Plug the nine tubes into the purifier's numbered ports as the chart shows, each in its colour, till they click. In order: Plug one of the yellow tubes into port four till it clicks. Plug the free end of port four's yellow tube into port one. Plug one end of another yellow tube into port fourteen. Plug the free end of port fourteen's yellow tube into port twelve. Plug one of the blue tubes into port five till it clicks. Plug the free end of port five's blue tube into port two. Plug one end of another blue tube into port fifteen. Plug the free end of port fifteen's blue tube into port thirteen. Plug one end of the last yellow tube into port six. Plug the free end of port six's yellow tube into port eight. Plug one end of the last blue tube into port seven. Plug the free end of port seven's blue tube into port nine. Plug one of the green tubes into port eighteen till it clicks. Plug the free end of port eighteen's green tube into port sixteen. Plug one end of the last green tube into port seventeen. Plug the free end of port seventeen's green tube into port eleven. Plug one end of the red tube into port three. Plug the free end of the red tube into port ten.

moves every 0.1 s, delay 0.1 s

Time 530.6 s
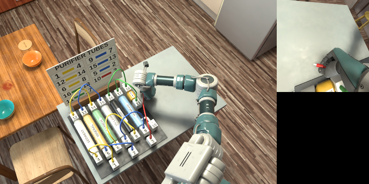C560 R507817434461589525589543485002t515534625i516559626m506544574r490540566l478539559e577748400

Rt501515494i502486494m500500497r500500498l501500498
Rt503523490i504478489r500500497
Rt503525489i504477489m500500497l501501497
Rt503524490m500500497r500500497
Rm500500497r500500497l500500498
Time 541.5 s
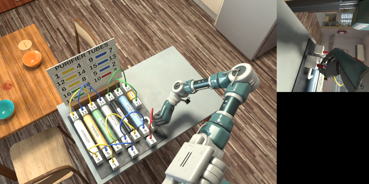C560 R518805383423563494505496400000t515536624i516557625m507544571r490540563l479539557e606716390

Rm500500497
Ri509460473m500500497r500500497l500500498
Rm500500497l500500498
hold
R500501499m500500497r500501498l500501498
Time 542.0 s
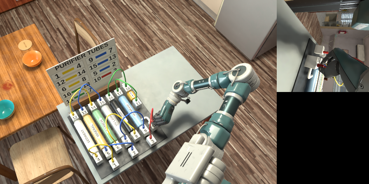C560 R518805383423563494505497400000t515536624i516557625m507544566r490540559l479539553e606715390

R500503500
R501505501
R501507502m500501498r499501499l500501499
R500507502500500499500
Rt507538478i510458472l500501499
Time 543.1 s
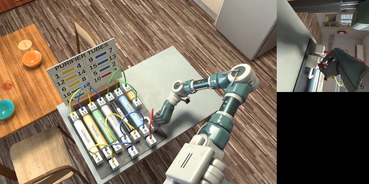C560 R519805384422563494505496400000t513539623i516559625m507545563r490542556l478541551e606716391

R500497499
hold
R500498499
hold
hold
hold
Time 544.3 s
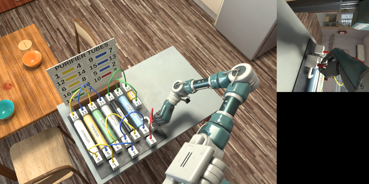C560 R518805384423563494505497400003t515536623i516562626m507545563r490543556l478541551e606716391

R508491499t500497500i499502500
R516481499t500493501i499505500m500500502r500499502l501498502e512484489
R520468500499499501500m500498507r500498506l500498505
R521459500499497501500t500495501i500502500m500499505r500499504
R519452501m499499507r500499506
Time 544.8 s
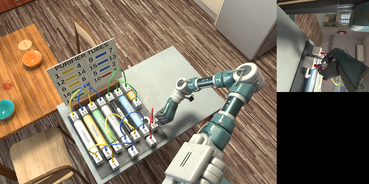C560 R525796385422563493506496400010t515530624i515567625m507544567r490541559l478539554e612707385

R517449501m499501504r500499505l500501503
R514449500500501500500r500499505
R513452498500502500500m500500502r500500502l500500503
R511460498501502500500m500500502r500500501
R509469499l501500501
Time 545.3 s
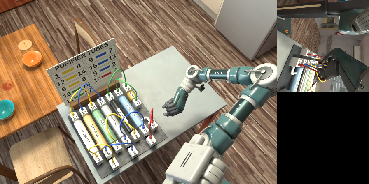C560 R533771385423563494506497400012t515528624i515566626m506544572r490540565l478540558e619691371

R505483499500500500500m500500502l501500501
hold
Rl500499501
hold
hold
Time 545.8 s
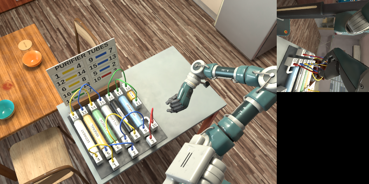C560 R535765385423563494505497400012t515528624i515566626m506544574r490540566l479539560e620689368

R500499499
hold
hold
R499500499
hold
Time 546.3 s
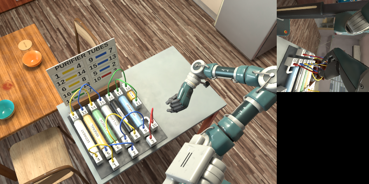C560 R535765385423563494505497400012t515528624i515566626m506544574r490540566l478539560e620689368

hold
hold
hold
hold
hold
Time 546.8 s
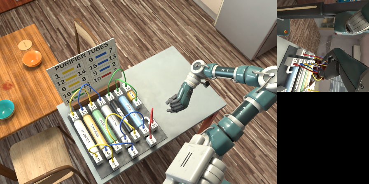C560 R535765385423563494505497400012t515528624i515566626m506544574r490540566l478539560e620689368

done
